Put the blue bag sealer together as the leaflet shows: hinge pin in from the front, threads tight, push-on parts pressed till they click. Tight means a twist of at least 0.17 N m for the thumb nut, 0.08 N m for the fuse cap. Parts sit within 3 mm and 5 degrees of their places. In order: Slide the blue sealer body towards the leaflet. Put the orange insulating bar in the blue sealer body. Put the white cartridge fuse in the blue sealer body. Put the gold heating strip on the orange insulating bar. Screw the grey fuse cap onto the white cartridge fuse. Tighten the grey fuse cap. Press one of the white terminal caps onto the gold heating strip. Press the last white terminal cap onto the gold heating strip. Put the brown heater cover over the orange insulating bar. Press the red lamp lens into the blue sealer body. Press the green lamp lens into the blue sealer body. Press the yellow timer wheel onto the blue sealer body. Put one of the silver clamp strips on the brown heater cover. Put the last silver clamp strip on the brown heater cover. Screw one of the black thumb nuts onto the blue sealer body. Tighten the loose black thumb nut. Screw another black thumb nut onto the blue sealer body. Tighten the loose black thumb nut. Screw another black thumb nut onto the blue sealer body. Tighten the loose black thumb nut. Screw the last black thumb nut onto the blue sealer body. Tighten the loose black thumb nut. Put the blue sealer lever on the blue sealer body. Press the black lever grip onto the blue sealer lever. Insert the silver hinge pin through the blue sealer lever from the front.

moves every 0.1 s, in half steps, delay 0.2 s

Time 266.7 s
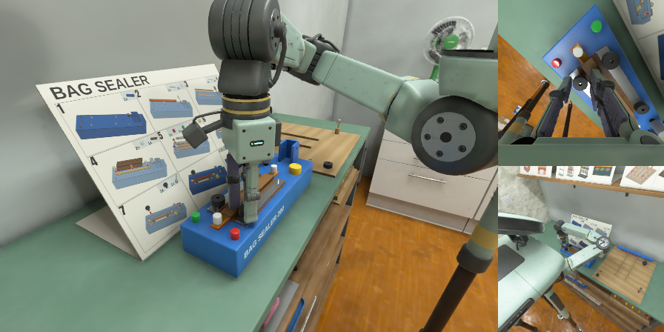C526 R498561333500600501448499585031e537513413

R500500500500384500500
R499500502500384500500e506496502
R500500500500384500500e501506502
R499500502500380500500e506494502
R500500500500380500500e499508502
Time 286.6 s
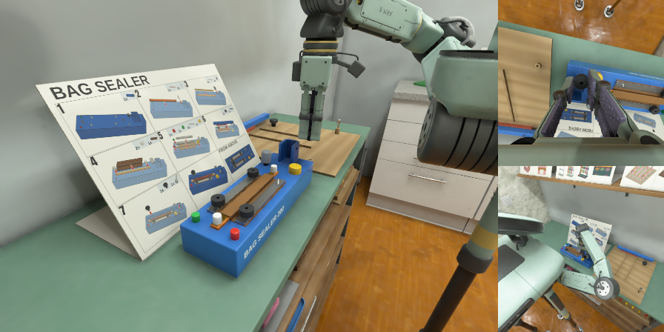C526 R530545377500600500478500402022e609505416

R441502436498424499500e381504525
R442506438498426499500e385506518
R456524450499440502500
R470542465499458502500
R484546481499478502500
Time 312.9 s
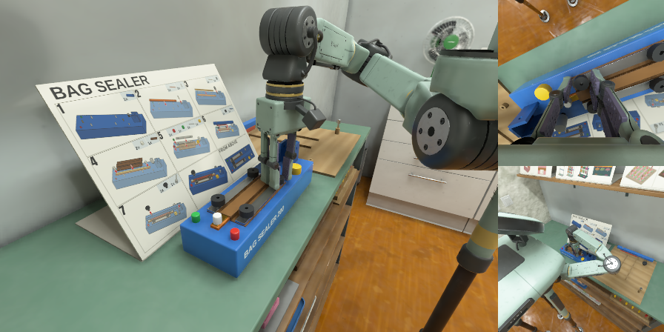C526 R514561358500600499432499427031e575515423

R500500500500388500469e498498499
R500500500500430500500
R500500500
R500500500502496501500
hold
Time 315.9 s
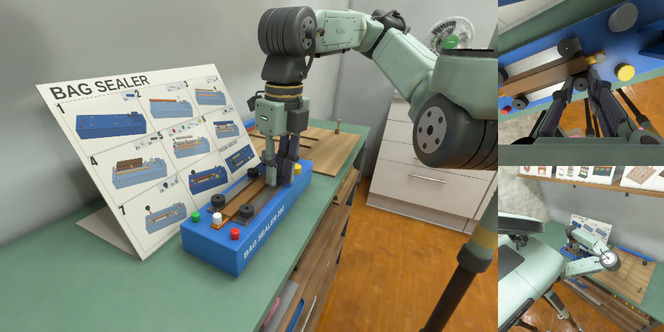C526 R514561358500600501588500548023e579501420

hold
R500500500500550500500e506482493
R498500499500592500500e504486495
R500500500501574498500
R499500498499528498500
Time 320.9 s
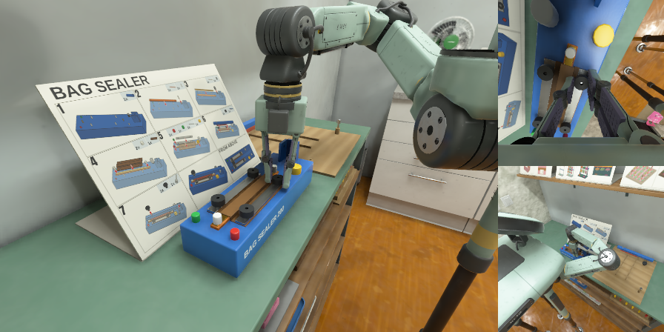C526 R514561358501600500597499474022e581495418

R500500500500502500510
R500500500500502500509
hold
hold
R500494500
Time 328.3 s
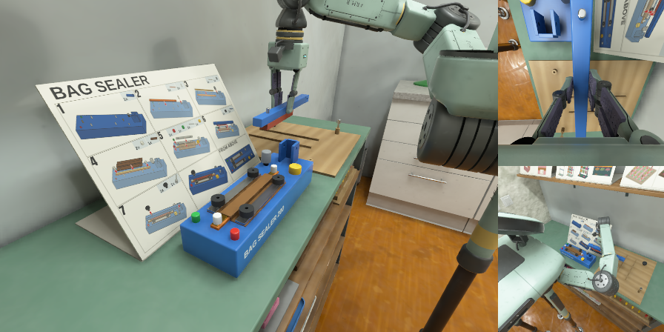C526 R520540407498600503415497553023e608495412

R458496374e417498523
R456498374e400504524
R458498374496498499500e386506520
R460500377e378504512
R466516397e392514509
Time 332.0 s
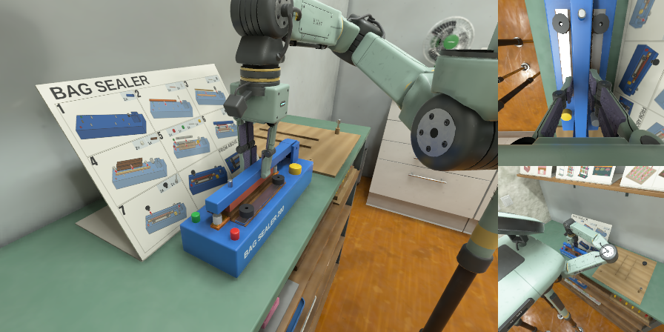C526 R503555354499600501415498553023e565503419

R501504502
hold
R501502502500500500510
hold
hold
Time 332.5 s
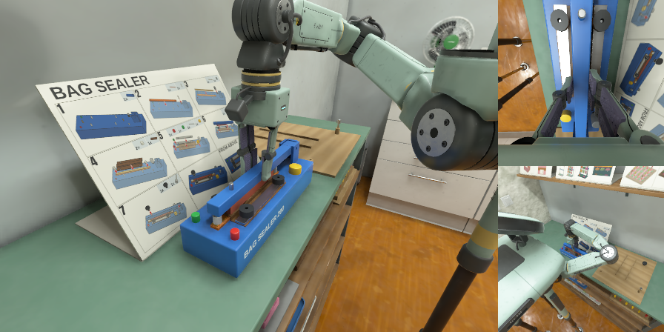C526 R503556355499600502415498553025e566503420

hold
R501498498
R501486498
R501470502
R505448520
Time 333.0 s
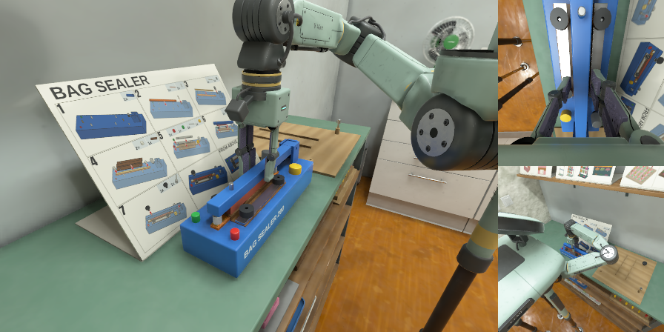C526 R504555355499600501415498553034e566503420

R510438544500500500511
R519456580
R524484608e593516507
R526498622e604510500
R529500626e603498489
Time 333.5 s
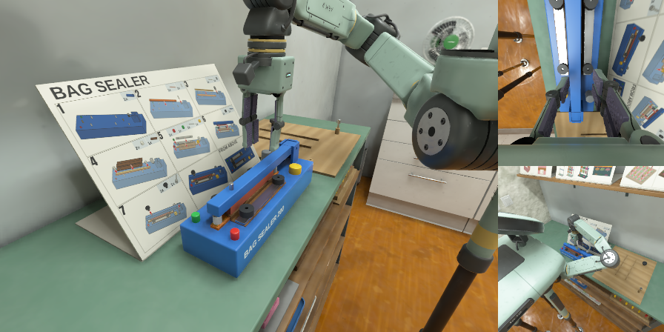C526 R507544370498600501415498552045e580504421

R530500625e589496485
R528502624e570508488
R527502626e561496484
R524504623e550490483
R523504625
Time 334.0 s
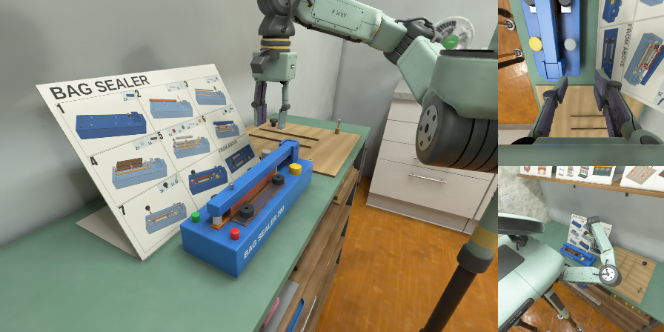C526 R514545403498600500415498552045e602504418

R521510626
R518514630
R517516625e496512505
R514516622e490486499
R513518624502500499500e481484501
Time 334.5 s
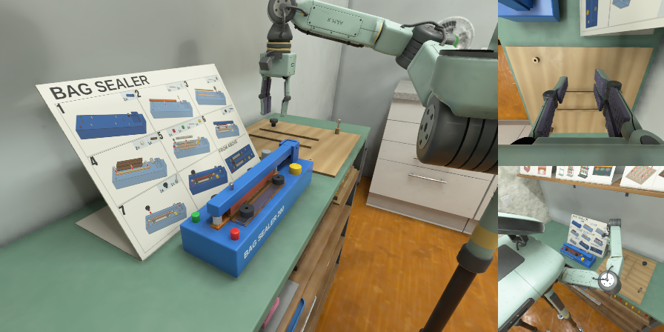C526 R519547436499600500415499553045e606507417

R513518626
R512520628
R511520625502500501500
R511518625
R509518623502500499500
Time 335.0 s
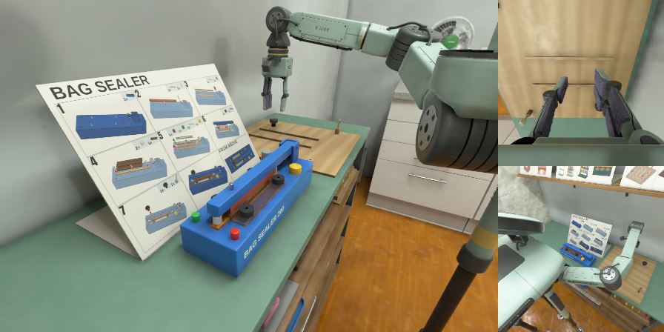C526 R523551469499600500415499553045e597508420

R509520617
R509534596502500499500
R506548568
R502548538
R498540516
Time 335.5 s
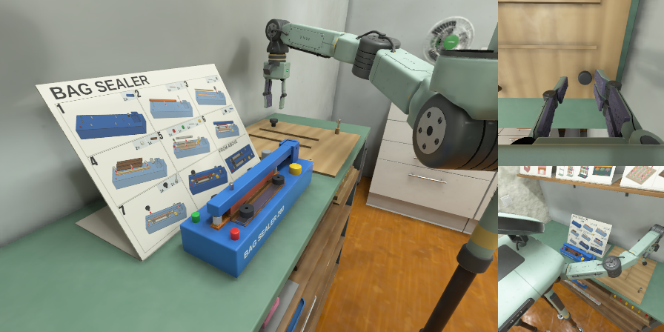C526 R526559495500600499415500553045e577513423

R495524503
R498510499
hold
hold
hold
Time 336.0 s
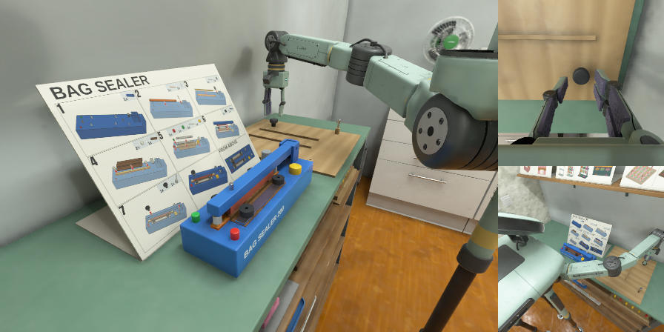C526 R526564497500600500415500553045e577516424

R498516499
R498530499
R500540500
R500536500
R499522502
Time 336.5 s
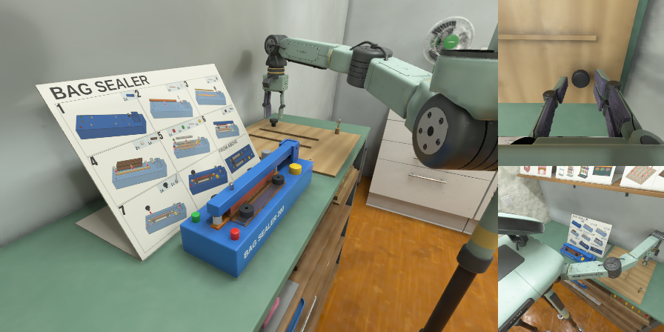C526 R526570497500600500415500553045e578518424

hold
hold
R501500498500498500460
R501500498500498500460
R500500500500500500460
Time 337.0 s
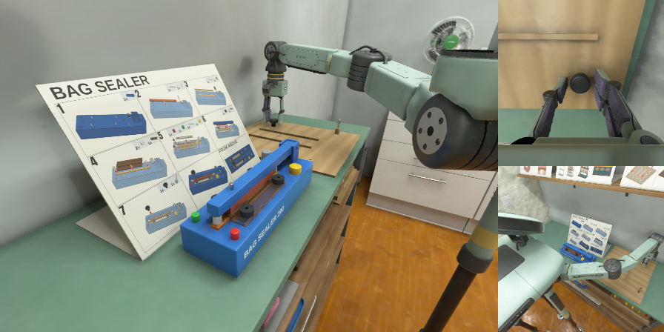C526 R525572497500600500415500552044e578520424

R500498500500500500460
hold
R500500500
hold
hold
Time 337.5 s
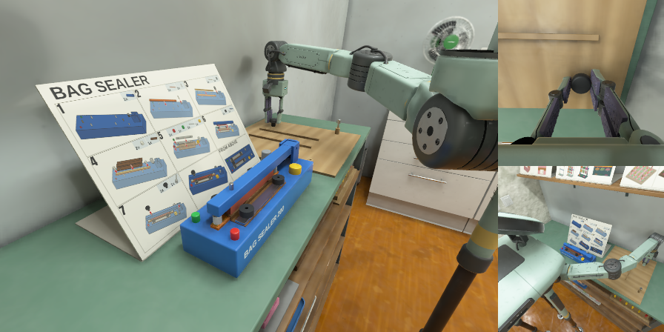C526 R526572497500600500415500552032e579520424

hold
hold
R500486500
R501468498
R498440491
R496420478
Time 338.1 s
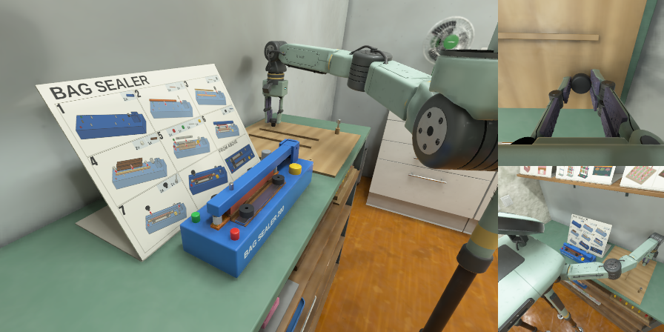C526 R526571497500600500415500552031e578518424

R494422448
R488436416
R486458392
R485472382
R484476377
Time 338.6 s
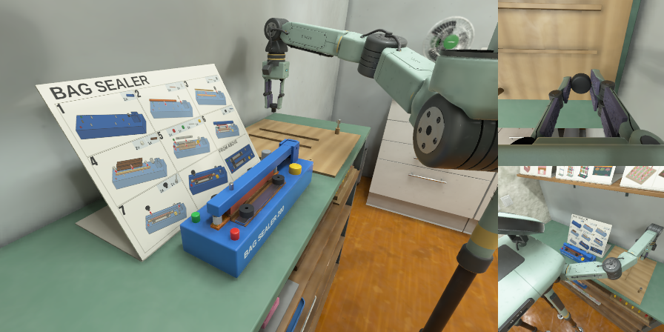C526 R524553484500600502415499552031e590509421

R482476377
R482478377
R482478377
R481478374
R479478374
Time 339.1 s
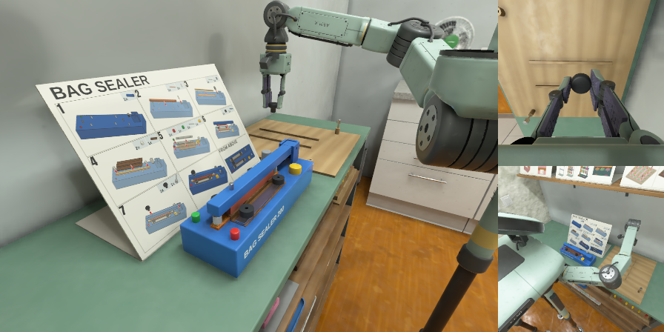C526 R520547452500600502415499552031e602503417

R479480376
R476482377
R472482376
R470484375
R468486377
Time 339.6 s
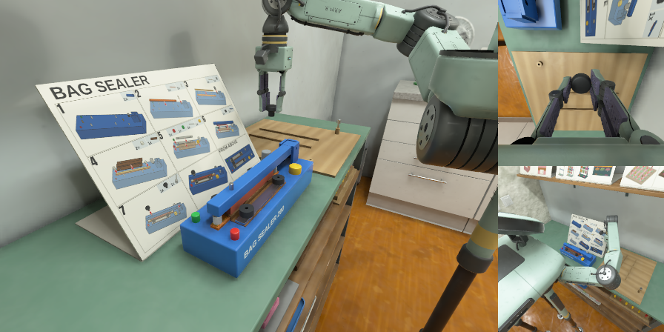C526 R515541419500600501415499552031e603497415

R464488376e448484506
R462488375e432494512
R463490378e425494508
R461490377e412500509
R462490375e403496504
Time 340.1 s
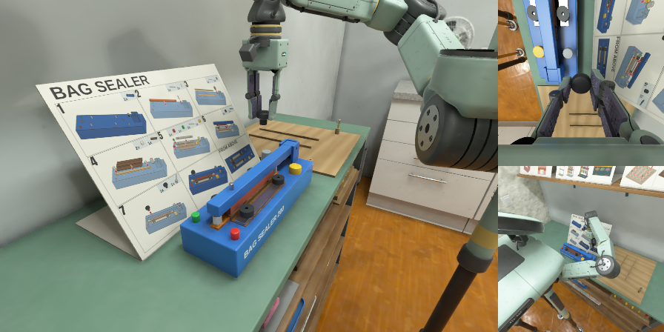C526 R506538387500600501415500552031e588492415

R462490375e390500499
R463490380e384506493
R463490380e381502481
R464494382e383498472
R472512401e399512474
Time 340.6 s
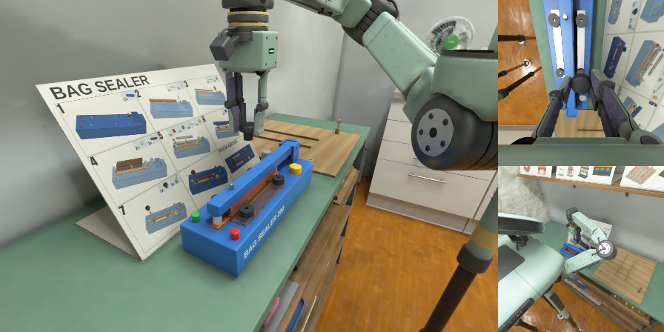C526 R497535355500600501415500552031e559491413

R480532430e429518480
R489540466
R495534488
R500520500
hold
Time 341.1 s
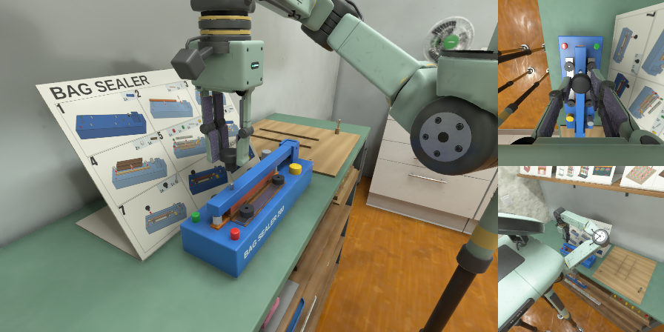C526 R492541336500600501415500552031e543494409

R500500500
hold
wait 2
R499508502
R501516502498500501500
R502518501
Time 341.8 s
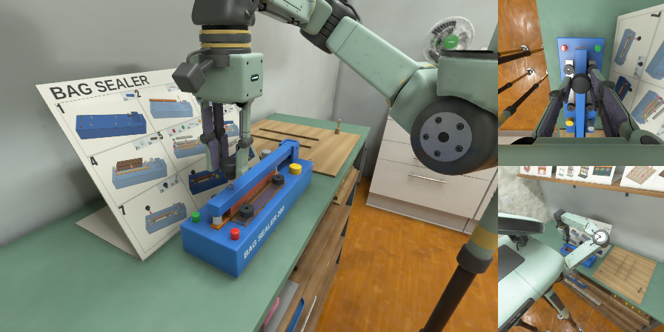C526 R492543336500600500415500552031e543494409

R502514501
hold
hold
R500500500
hold
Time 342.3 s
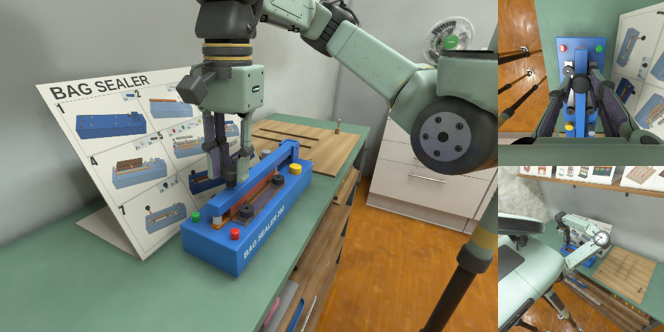C526 R492546336499600499415500552031e544496410

hold
R500506500
R500514500
R500520500
R500520500
R500524500
R500528500
R499528502
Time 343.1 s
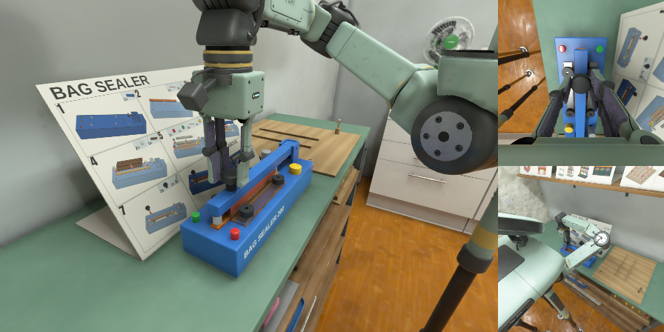C526 R492548336499600499415499552031e544497411

R499526502
R499518502
R500510500
R500500500
R500492500
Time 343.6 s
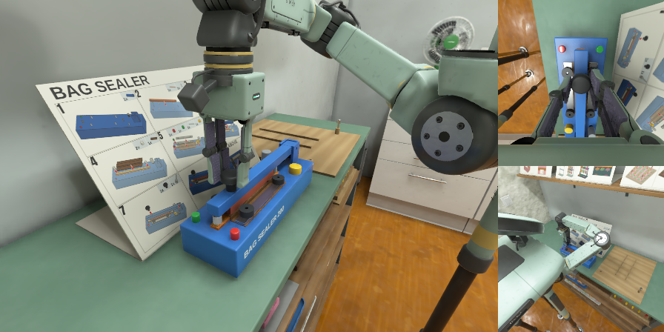C526 R492548336499600499415500552031e544497411

R500490500
hold
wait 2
R501502502
R501504502
R501506502
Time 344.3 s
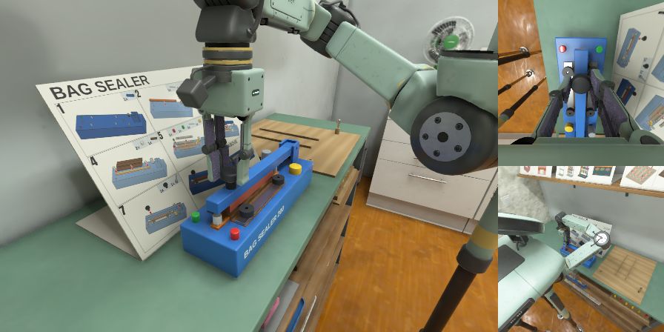C526 R492547336499600499415500552031e544497411

R501506502
hold
R503504503500500500511
hold
R501502502
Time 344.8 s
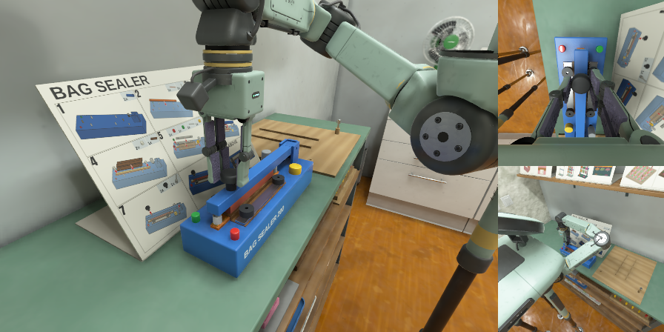C526 R492548336499600499415500552031e544497411

hold
R500496500
R501484504
R501470513
R502462546
